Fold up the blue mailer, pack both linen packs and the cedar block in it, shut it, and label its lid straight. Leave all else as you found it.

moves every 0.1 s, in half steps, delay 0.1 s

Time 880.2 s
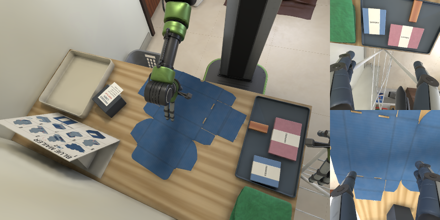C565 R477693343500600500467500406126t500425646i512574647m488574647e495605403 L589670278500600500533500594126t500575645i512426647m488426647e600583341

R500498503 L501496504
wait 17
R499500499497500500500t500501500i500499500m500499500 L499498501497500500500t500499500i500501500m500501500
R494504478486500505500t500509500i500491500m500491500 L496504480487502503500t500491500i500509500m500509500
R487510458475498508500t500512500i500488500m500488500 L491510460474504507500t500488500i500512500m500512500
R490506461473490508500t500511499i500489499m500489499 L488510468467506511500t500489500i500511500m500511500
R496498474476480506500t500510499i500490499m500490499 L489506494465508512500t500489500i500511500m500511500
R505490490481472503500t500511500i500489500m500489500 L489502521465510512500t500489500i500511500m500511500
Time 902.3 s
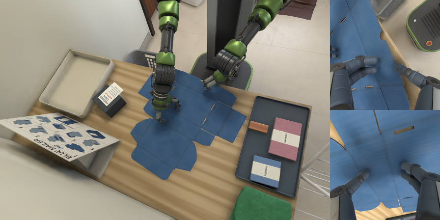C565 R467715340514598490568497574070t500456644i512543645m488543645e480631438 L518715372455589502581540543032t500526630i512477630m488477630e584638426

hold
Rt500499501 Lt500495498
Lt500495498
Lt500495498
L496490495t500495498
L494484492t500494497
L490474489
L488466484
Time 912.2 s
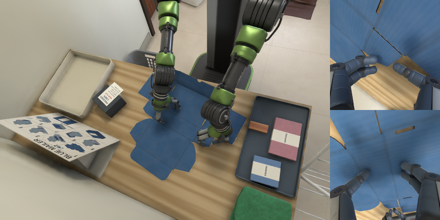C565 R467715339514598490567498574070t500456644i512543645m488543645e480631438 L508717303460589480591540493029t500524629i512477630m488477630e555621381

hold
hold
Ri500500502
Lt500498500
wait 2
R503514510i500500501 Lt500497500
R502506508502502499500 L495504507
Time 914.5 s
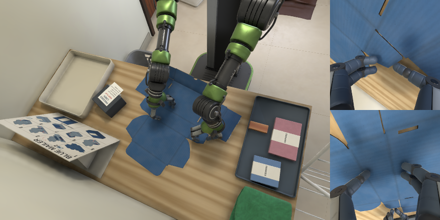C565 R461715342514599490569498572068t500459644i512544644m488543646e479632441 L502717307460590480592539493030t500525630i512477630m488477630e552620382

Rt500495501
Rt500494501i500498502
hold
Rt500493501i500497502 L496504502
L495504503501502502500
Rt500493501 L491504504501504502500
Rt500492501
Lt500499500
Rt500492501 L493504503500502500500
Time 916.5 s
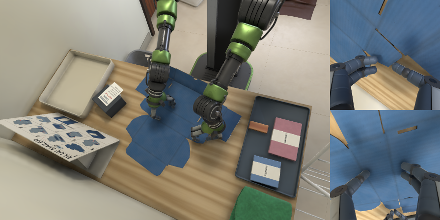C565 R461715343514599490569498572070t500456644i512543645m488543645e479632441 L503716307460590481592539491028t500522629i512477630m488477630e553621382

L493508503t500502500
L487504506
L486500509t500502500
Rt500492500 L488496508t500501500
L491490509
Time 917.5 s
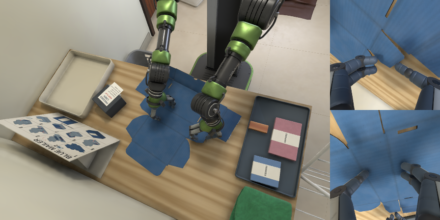C565 R461715343514599490569497572071t500455644i512543645m488543645e479632441 L501712308460590480592539491034t500528631i512477630m488477630e553622384

L464448526t500492498
Rt500494501 L456454532t500491498
Rt500495501 L448462536
L443474538t500493499
L441486539t500497500
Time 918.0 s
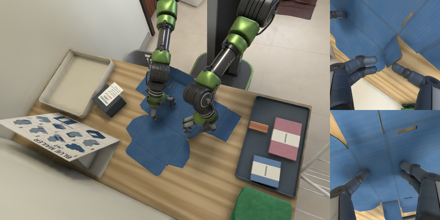C565 R461715343514599490569498572071t500454644i512542645m488543645e479632441 L495702313460590480592539491026t500520628i512477630m488477630e554625389

Rt500496500i500499501 L441496539t500501501
L445500538t500504501
L447510537t500505501
L450520535t500504501
Rt500495501 L458534529
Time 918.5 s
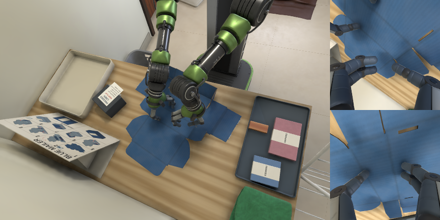C565 R461715342514599490569497572071t500455644i512544645m488543645e479632441 L482702321460590481592539491029t500523629i512477630m488477630e548624391

L468546522
Rt500496501 L478552515
L486550509
Ri500497502 L495546504
L498538501
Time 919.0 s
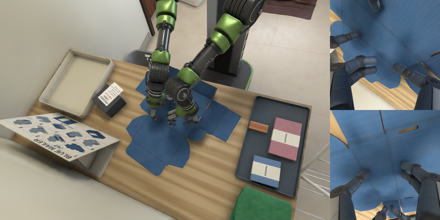C565 R461715342514599490569498572071t500456644i512544645m488543646e479632441 L478710324460590481592539491030t500524629i512477630m488477630e544621390

L504506498
Ri500496501 L509468496
L520436495501496502500
L536418496504492505500
L550410498505486506500
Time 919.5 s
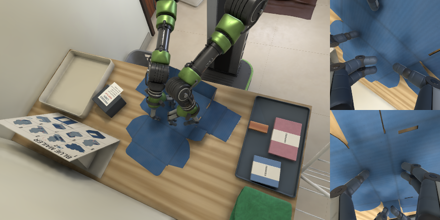C565 R461715342514599490569498572071t500456644i512544645m488543646e479632441 L480706323459589480591540493030t500524629i512477630m488477630e547623391

Ri500496501 L562410499506486508500
L580434486506494504500
Ri500495501 L597464471505508497500
Rt500497500 L611488458504516494500
L616500451503522492500
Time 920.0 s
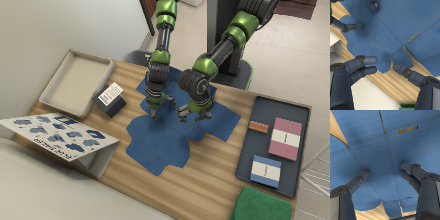C565 R461715343514599490569498572071t500455644i512544645m488543646e479632441 L494694321458589482591542497030t500524629i512477630m488477630e556629396

L618510450500524491500
L616518451500524491500
L613534457500524491500
L606552463500524491500
Rt500498501 L599570470500526491500
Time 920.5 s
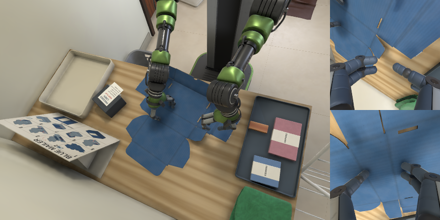C565 R461715343514599490569497572071t500455644i512543645m488543645e479632441 L518698311461592491591537481030t500524629i512477630m488477630e566631394

L586578476498524492500
L561562484499518494500
hold
Ri500494501
hold
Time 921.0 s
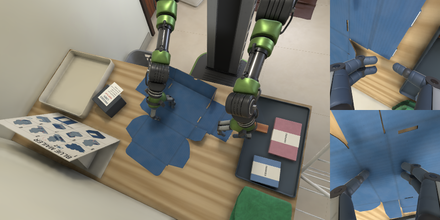C565 R461715342514599490569497572071t500455644i512544645m488543646e479632441 L530709308463593495589534471030t500524629i512477630m488477630e569630392

Rt500498501
hold
L494500501498498501500
L463494498497492504500
Rt500499501 L428488497496482506500
L397484494495474509500
L385484495495470509500
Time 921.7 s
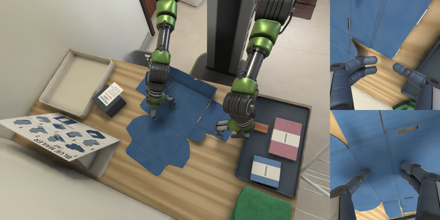C565 R461715343514599490569498572071t500455644i512544645m488543646e479632441 L526708308462592492590535473030t500524629i512477630m488477630e568630392

Rt500499500i500493500 L384488493495470509500
L394498495495474509500
L422520499496482506500
L452542501
Ri500492501 L470550508
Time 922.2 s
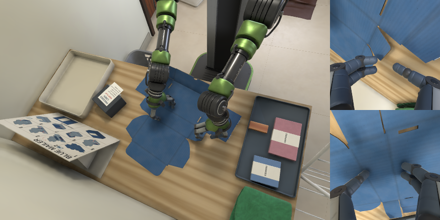C565 R461715342514599490569498572071t500456644i512544645m488543645e479632441 L505707307460590482591539489030t500524629i512477630m488477630e558625387

Rt500499501 L477544513
L473522517
L469502524
L465478524
Ri500491501 L466466525
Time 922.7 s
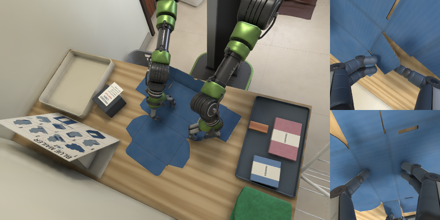C565 R461715342514599490569498572071t500456644i512544645m488543646e479632441 L499713309459589481591539490030t500524629i512477630m488477630e553623385

L462458527
L459462531
L454468533
Rt500500501i500491501 L450476535
L447488537
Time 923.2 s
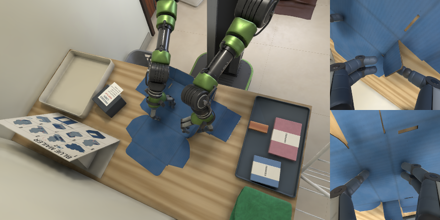C565 R461715342514599490569498572071t500455644i512544645m488543645e479632441 L491706315459589481591539490030t500525630i512477630m488477630e551624390

L445498537t500499500
L447512537
Ri500490501 L450522535
L462532527
L474538519t500499500
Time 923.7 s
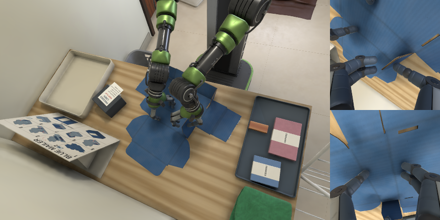C565 R461715342514599490569498572071t500456644i512544645m488543645e479632441 L482707321459589481591539490030t500525630i512477630m488477630e547623391

L485542510
L494538505
L500506500
L507470497501498502500
L520436495502494504500
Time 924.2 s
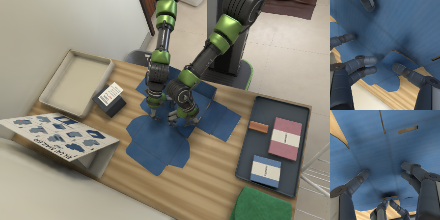C565 R461715342514599490569498572070t500456644i512544645m488543646e479632441 L478713324459589481591539490029t500523629i512477630m488477630e542619388

Ri500489501 L536418496504492505500
Ri500489500 L550410498505488506500
L564412498507486505500
Rt500501500i500489500 L582436485505494502500t500501500
L596464470505506497500
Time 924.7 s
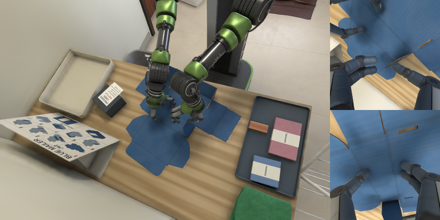C565 R461715342514599490569498572070t500456644i512543645m488543645e479632441 L485698323458589481591542496029t500523630i512477630m488477630e552627395

Ri500489500 L610486456504516494500
L615498449503522492500
L618510450502524490500
L616518451500524491500
L613534457500524491500
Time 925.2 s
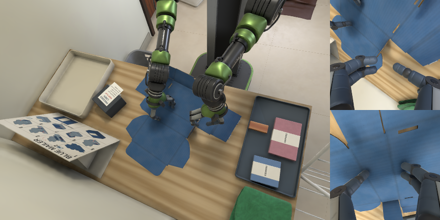C565 R461715342514599490569497572070t500455644i512543645m488543646e479632441 L505694316459590487591540490030t500524630i512477630m488477630e562630395

L606552463500524491500
L598570469498526492500
Rt500502501 L585578475498526492500
L561562484
hold
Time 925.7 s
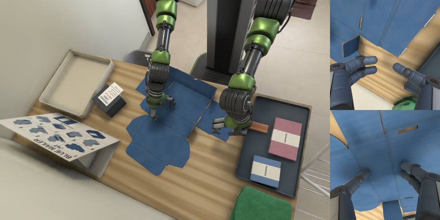C565 R461715342514599490569497572070t500455644i512543645m488543646e479632441 L526704309462592494590535474030t500524630i512477630m488477630e568630393

L513514498499504498500
Rt500502501
hold
hold
L498526501
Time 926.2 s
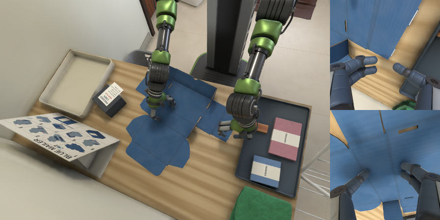C565 R461715342514599490569498572070t500456644i512543645m488543645e479632441 L530709308463593495589534470030t500524630i512477630m488477630e569630392

L495548503
L493556503
L491546504
L489530505
L488516508
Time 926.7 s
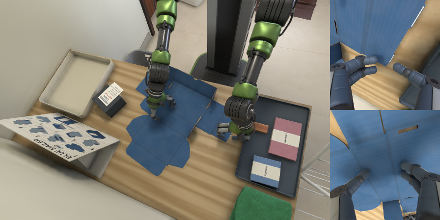C565 R461715342514599490569498572070t500456644i512543645m488543645e479632441 L529717308463593495589534470030t500524630i512477630m488477630e568629390

L487508511
L485504511
hold
hold
hold
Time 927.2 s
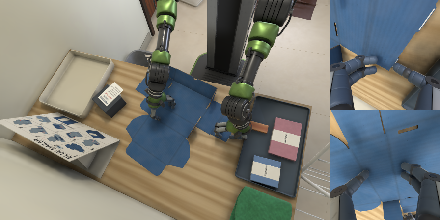C565 R461715342514599490569498572070t500456644i512543645m488543646e479632441 L527718310464593495589533470030t500525629i512477630m488477630e567629390

hold
L495502504
L494502505t500499500
Ri500489501
L494504505t500498500
hold
Lt500497500
hold
Rt500503500 Lt500496500
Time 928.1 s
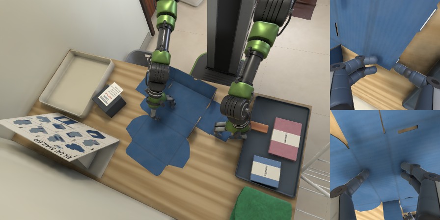C565 R461715342514599490569497572070t500456644i512543645m488543645e479632441 L527718310464593494589533470032t500526630i512477630m488477630e567629390

L495504504
Ri500490500 L497498504
L499492503t500495499
L504492498
L509494496
L508502494t500495498
L505510496
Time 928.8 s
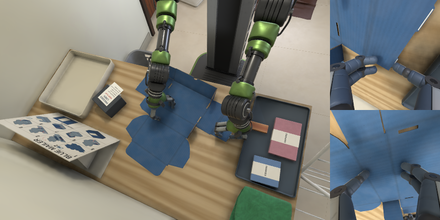C565 R461715342514599490569497572070t500456644i512543645m488543646e479632441 L528717310463593495589533470029t500523630i512477630m488477630e567630391

L497510499
L493508503t500502500
L488504508t500503501
Rt500503501 L487500511t500503501
L489496510
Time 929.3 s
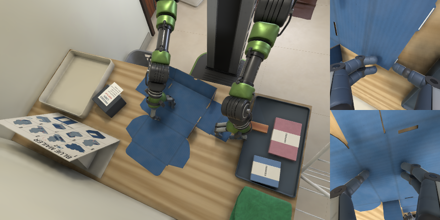C565 R461715342514599490569497572070t500456644i512543645m488543645e479632441 L527718310463593495589533470030t500524629i512477630m488477630e567629390

L493492508
L493484508
L492474506t500497499
L488462508t500495498
L482454513t500494498
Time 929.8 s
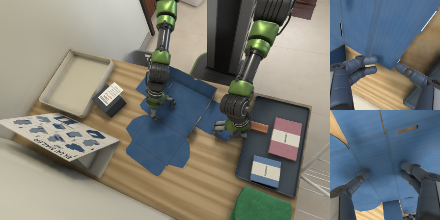C565 R461715342514599490569498572070t500456644i512543645m488543645e479632441 L526714310464593495589533470035t500529631i512477630m488477630e567630392

L475448521498504501500t500493498
L466450527498508501500t500492497
L458454533496514502500t500491497
L450462539496518502500t500489497
Ri500490501 L444472545496520502500t500489497
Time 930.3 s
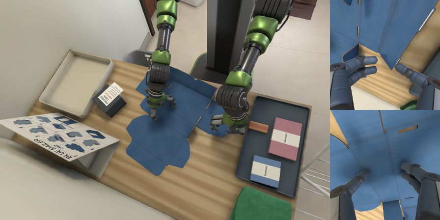C565 R461715342513599490569498572070t500456644i512543645m488543645e479632441 L523705313464593494588532465034t500528630i512477630m488477630e568632396

L439484549496522502500
Ri500491501 L438496547496524502500
L440504546495524503500t500500502
L444510545495522503500t500503503
L447516543495518503500t500505504
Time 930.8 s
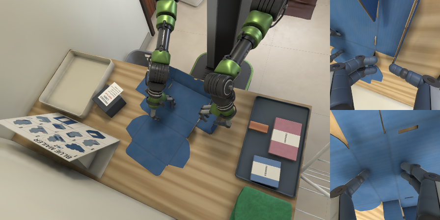C565 R461715342514599490569497572070t500456644i512543645m488543645e479632441 L512701322463593496582531451022t500516626i512477630m488477630e567633402

L462516532t500506504
L478512519499508503500t500507504
L491508509501504502500t500507503
Lt500507503
Lt500507503
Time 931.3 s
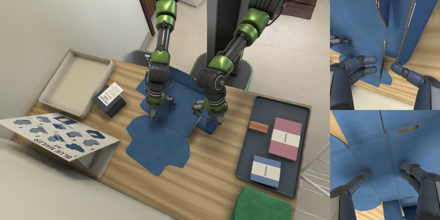C565 R461715342514598490569497572070t500456644i512543645m488543646e479632441 L505702327462592497578531445026t500520629i512477630m488477630e567634405

Ri500491500 Lt500508503
Lt500508503
Lt500508503
Rt500503500 Lt500508503
L507514497498500496500t500498501i500505500m500505500
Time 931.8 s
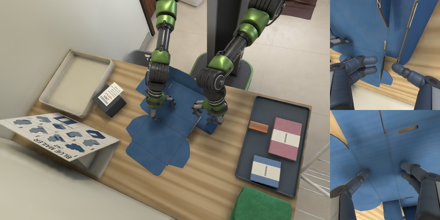C565 R461715342514598490569498572070t500456644i512543645m488543645e479632441 L505702327462592497578531445028t500522629i512477630m488477630e567634405

L513524494494500492500t500496501
L518532491488500488500t500496501i500505500m500505500
L522536490485498487500t500497502i500505500m500505500
L526538490484498485500t500499503i500505500m500505500
L528540489486498485500t500500504i500505500m500505500
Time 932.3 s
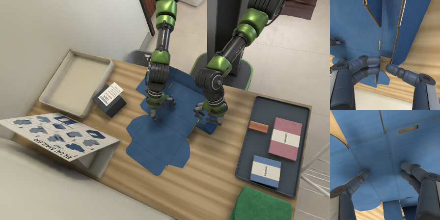C565 R461715342514598490569497572070t500456644i512543645m488543646e479632441 L507705325467594491579522443007t500508624i512484630m488484630e566634405

L530538488489500485500t500501505i500505500m500505500
L523524483489500487500t500503502i500502500m500505500
Rt500503501 L525522483489500487500t500497499i500504498m500507497
L524522484491500486500t500492494i500508495m500512493
L520514486492500488500t500486490i500511494m500512492
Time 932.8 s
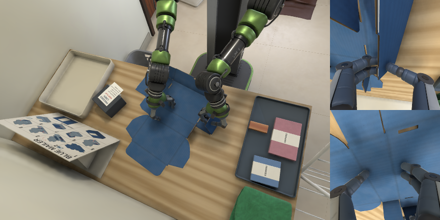C565 R461715342514599490569498572070t500456644i512543645m488543646e479632441 L513711323476596483581510442004t500509627i512489630m488487631e566634405

L515512490t500489493i500509495
L511510495m500511495
L509510496
L507510497
L507510497
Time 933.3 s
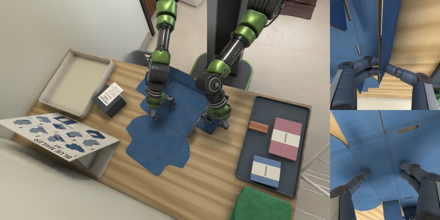C565 R461715342514599490569498572070t500456644i512543645m488543646e479632441 L515711320480596480581505442000t500506624i512491627m488490628e566634405

L505500497501498502500
L503484501502498504500
L495468504504500505500
L487456511504500505500
Ri500491501 L481450516t500491495i500507497m500508496
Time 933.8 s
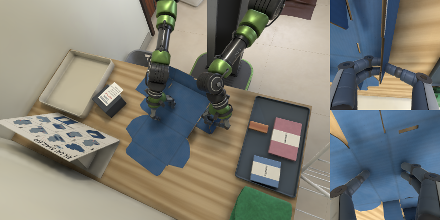C565 R461715342514599490569498572070t500456644i512543645m488543645e479632441 L516708320479596481581507442000t500506625i512492628m488491629e567634405

L474452519t500490495m500509496
L467456524501500502500t500489494i500508496m500510495
L462460527t500489493
L459466531500500500500i500509494m500511493
L456472532
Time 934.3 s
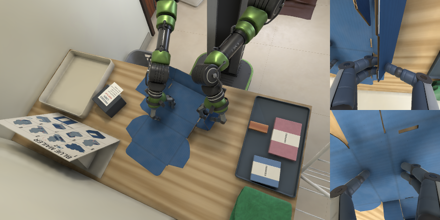C565 R461715342514599490569498572070t500456644i512543645m488543645e479632441 L510699324478596482581507442000t500507627i512491630m488489631e566635407

L452480534499500498500
L451486537499500498500m500513491
L447494538498500496500
L447500538498498496500
Rt500502500 L447508538497498495500t500489495m500516489
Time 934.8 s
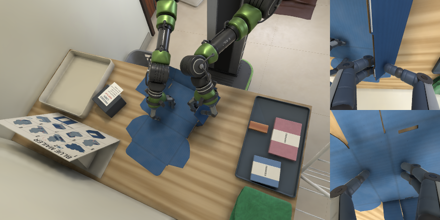C565 R461715342514599490569498572070t500456644i512543645m488543645e479632441 L502695330480596480581504442001t500507625i512490630m488486632e564634408

L449514538496498495500
L465514528t500491497i500512491m500518487
L495510507502498504500
L523504487506498508500t500492499i500513491m500520486
L541502474510498511500
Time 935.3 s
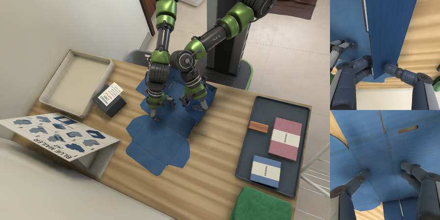C565 R461715342514598490569497572070t500456644i512543645m488543645e479632441 L496694334483596478581501442002t500506624i512489631m488484633e560633408

L547502469510498511500
L547506469509498509500
L545510470506498508500
L545512470506498508500
L537512476
